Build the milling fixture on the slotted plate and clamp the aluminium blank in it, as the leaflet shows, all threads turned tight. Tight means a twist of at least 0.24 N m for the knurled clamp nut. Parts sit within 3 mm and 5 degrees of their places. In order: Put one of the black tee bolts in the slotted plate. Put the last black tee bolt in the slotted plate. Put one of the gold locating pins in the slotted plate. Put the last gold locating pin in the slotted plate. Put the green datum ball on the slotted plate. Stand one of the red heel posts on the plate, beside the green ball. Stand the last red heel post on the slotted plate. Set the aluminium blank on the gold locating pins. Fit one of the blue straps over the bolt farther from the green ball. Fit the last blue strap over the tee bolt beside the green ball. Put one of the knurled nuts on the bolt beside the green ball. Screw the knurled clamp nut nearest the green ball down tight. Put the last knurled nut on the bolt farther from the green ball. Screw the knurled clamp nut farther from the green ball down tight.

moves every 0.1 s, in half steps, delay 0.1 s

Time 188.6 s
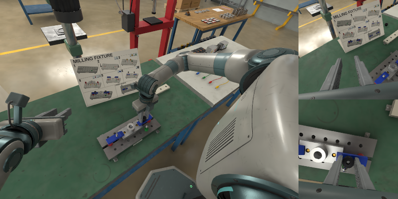C548 R512663355500600500588500548032e568606418 L437603320491562578599500512035e444578184

R499500498498560501500
hold
hold
hold
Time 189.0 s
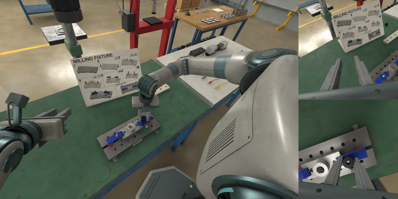C548 R512663355500600500599500514031e569608416 L437603320491562578599500512035e444578184

hold
R500500500501514502500
R500500500501524502500
R500500500501522502500
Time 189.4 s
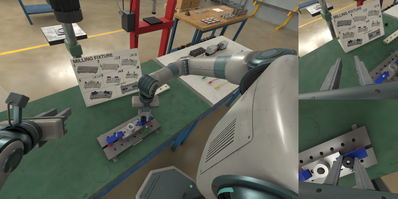C548 R512663355500600500600500508031e569609416 L437603320491562578599500512035e444578184

hold
R500500500500506500500
hold
hold
